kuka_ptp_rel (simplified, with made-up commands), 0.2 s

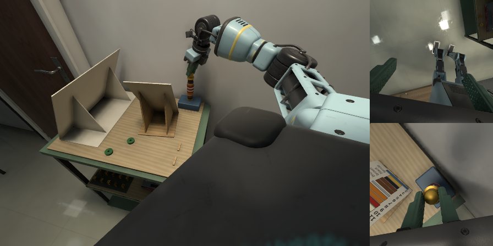R joints 95 67 -68 71 -98 80 1, 562 -560 214, 35 1 -94, 4 -100 0, 24. L joints 151 59 -91 131 -47 102 -103, 260 239 389, 0 0 -100, 0 -100 0, 110. Torso joints 483. Base. Head -46 46. Camera 114 -58 556, 49 -50 -71, -72 -70 0

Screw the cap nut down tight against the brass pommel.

R: PTP_REL {A1 0.40, A2 -0.90, A3 -0.90, A4 3.18, A5 -7.39, A6 2.44, A7 24.12}
R: GRIP(16.1)
L: PTP_REL {A1 0.02, A2 -0.04, A3 0.02, A4 0.01, A5 0.03, A6 -0.01, A7 0.05}
